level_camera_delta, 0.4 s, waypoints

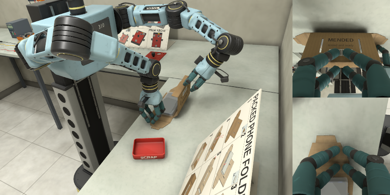R -28 555 687, -2 100 -4, -90 0 44, 3, tips 19 -10 131, 19 10 131, -19 9 131, -19 -10 131. L 134 452 752, -53 81 25, -44 0 -90, 4, tips 19 10 131, 19 -11 131, -19 -10 131, -19 10 131. Base. Camera 572, -5 55 83, 100 10 0

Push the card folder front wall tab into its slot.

R500503501500500501501i500501501m500502501r500499501 L470501514498500496501t500500500i500500501m500500500r500500500 B500500500
